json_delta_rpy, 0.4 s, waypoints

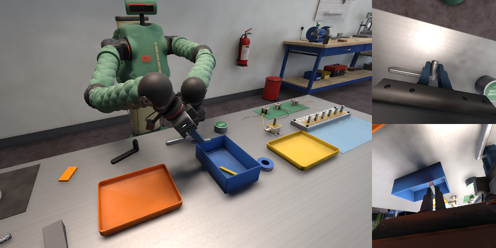R 1074 -294 98, 20 54 -82, -94 34 0, 7. L 921 -233 16, -26 4 -96, 17 99 0, 18. Camera 1449 -602 421, -72 50 -49, 57 82 -1

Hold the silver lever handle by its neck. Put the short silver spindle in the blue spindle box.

{"right": {"position": {"x": 30.2, "y": 57.3, "z": 0.0}, "rotation": {"roll": -1.2, "pitch": 0.4, "yaw": 10.0}, "grip": 0.00}, "left": {"position": {"x": 0.0, "y": 0.2, "z": 0.0}, "rotation": {"roll": -0.1, "pitch": -0.2, "yaw": 0.0}, "grip": 0.00}}
